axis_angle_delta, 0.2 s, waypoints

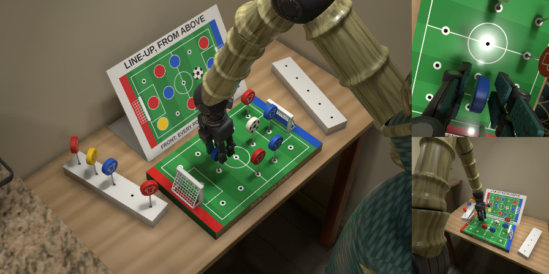R 643 -208 127, -3 -15 -99, -99 14 1, 35. Camera 10 686 1462, 39 -52 -76, -79 -61 0

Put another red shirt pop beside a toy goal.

position: 0.2 0.7 3.3; rotation: -0.34 -0.27 -0.90 1.1
